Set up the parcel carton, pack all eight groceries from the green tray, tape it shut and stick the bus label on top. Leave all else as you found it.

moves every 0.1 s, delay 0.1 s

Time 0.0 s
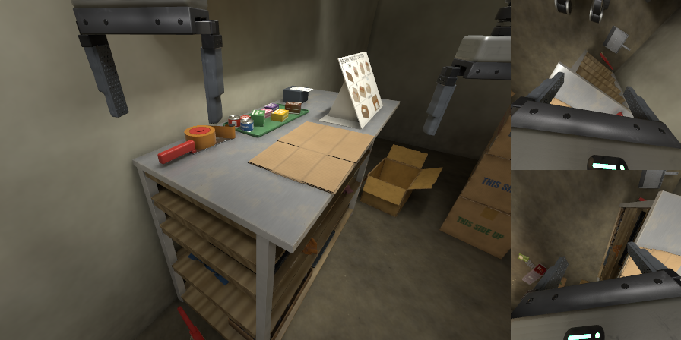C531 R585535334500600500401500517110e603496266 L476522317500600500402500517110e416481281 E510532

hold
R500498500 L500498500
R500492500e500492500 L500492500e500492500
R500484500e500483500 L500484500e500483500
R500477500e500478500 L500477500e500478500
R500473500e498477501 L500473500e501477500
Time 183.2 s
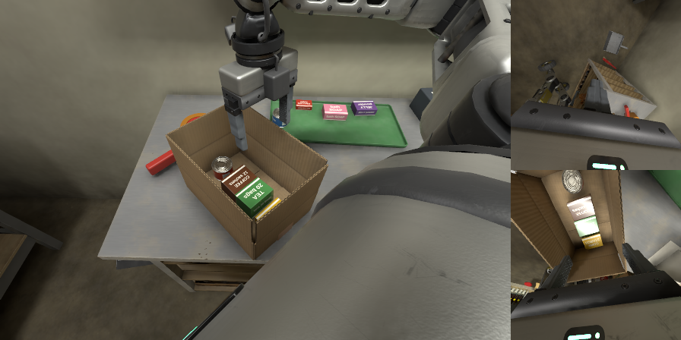C553 R508572329508599490576500565093e575527340 L379564237494597525478474594000e398534157 E457553

R532500542503512502500
R533502542503512501500
R533505542503512501500
R532507542504512502500
R532510541504512501500
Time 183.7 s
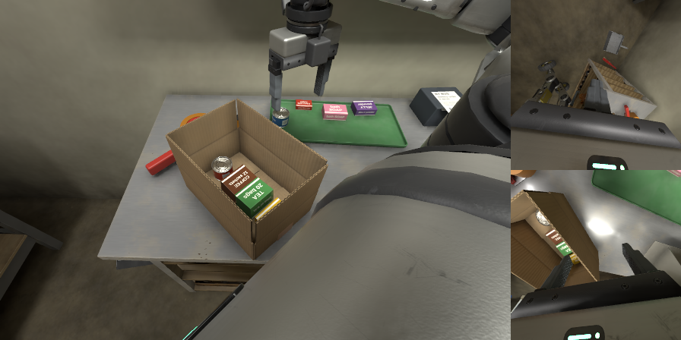C553 R525572352503600493589501546093e591527329 L379564237494597525478474594000e398534157 E457553

R533513541504512501500
R532517542504511501500
R532520542504511501500
R532524542504512500500
R532527542505512500500
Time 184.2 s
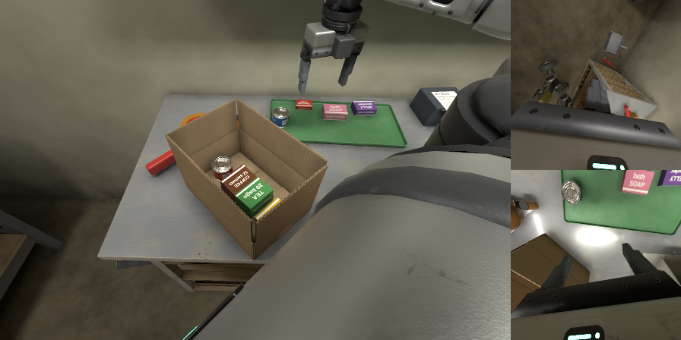C553 R543580375499600500597501525093e595527325 L379564237494597525478474594000e398534157 E457553

R532531542505512500500
R532534542504512500500
R531537542504511500500
R529538539504511500500
R522531531504509500500
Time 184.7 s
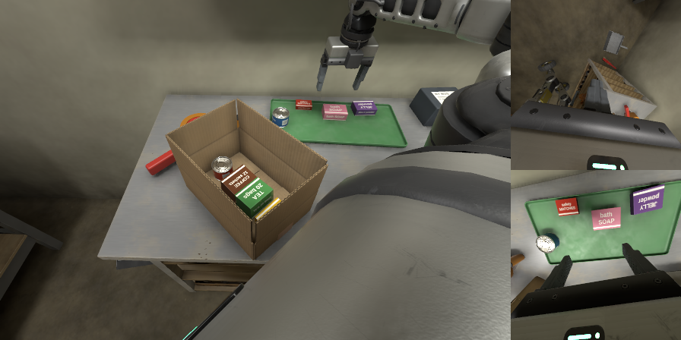C553 R561597398500600506600500503093e590530329 L379564237494597525478474594000e398534157 E457553

R514522520503506500500e486505511
R506512510e491501506
hold
hold
R499500500
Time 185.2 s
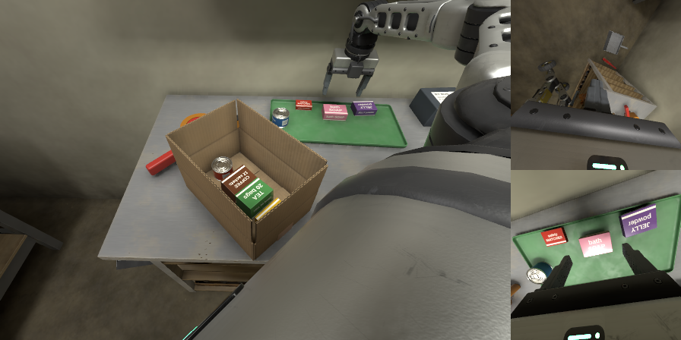C553 R569608407500599510600500493093e584532334 L379565237494597525478474594000e398534156 E457553

R499501501
R499508500
R499516500
R500520500
R500521500
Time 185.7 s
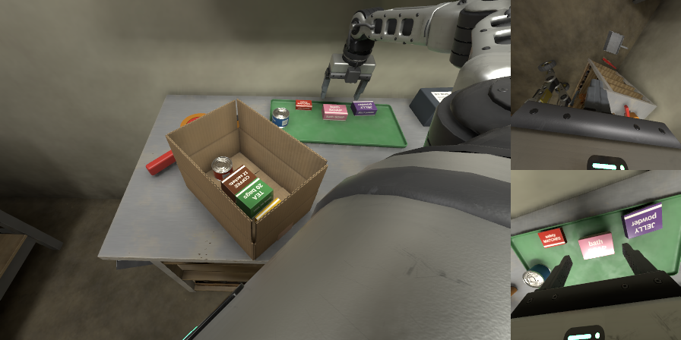C553 R568612407500599510600500493093e583533335 L379565237494597525478474594000e398534157 E457553

R500521499
R500521500
R500521500
R500520500
R500515500
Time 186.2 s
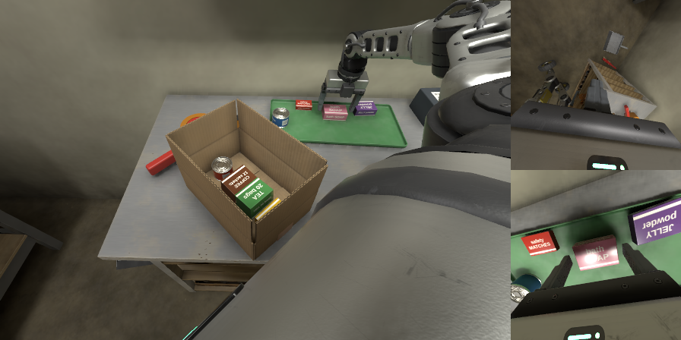C553 R568624407501599510600500493093e579538337 L379565237494597525478474594000e398534156 E457553

R500510500
R500505500
hold
hold
R500500500500499500460
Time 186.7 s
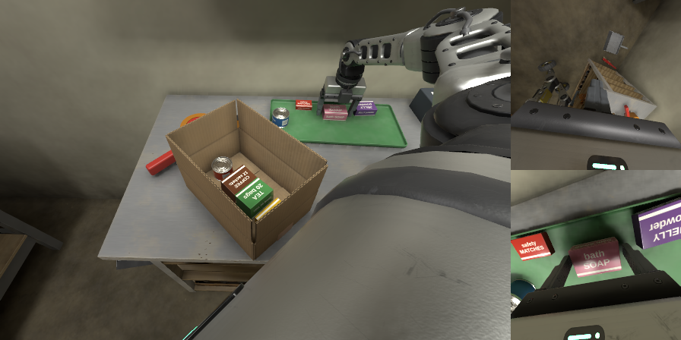C553 R568628407500599510600500493093e576541338 L379565237494597525478474594000e398534156 E457553

R500500500500499500460
R500500500500500500460
R500500500500500500490
R500500500500500500490
R500500500500500500490
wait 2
R500491500
R499480500
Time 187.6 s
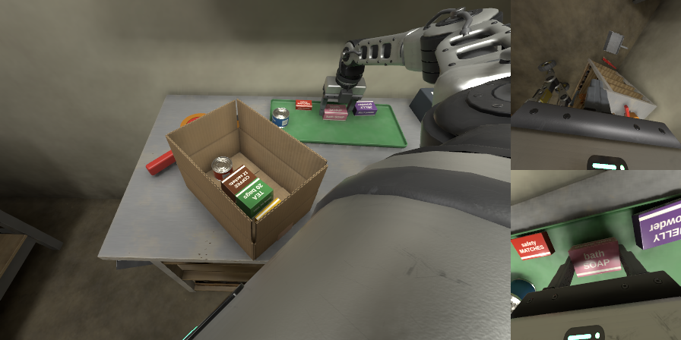C553 R568628407500599510600500494074e576541338 L379565237494597525478474594000e398534156 E457553

R498465498
R494452494500499500500
R485445485500495500500
R475444476500492500500
R468448470500490500500
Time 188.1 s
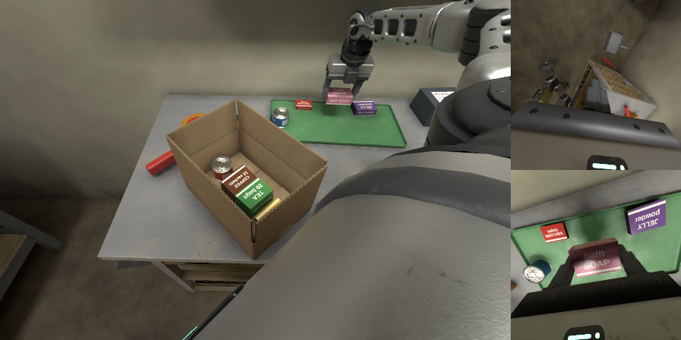C553 R565607404500599511600500497074e586532332 L379565237494597525478474594000e398534156 E457553

R464454466499489500500
R463460465499489500500
R463465465499488500500
R463470465499488501500
R462474465499488501500
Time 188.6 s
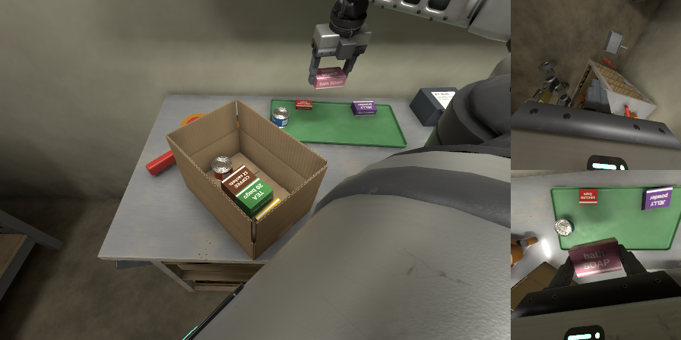C553 R546583386499599511598499518074e595528326 L379565237494597525478474594000e398534157 E457553

R462478465499489500500
R462482465499489500500
R462488465499488500500
R462492464499488500500
R462496464499488500500
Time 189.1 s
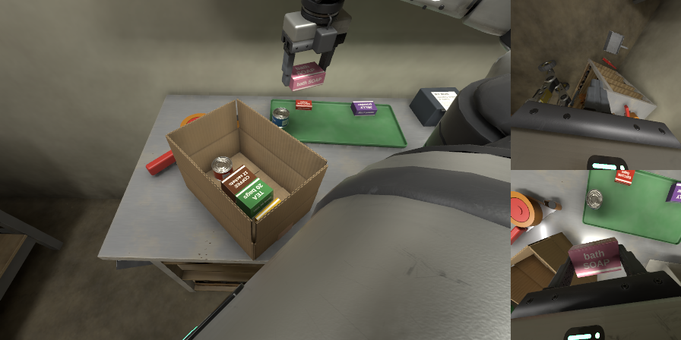C553 R526572367496599511592499538074e592527328 L379565237494597525478474594000e398534157 E457553

R463499465499488500500e482498515 Le499500500
R463500466499489500500e478496515
R463499466499489501500
R464500465499488501500
R465501466500489500500
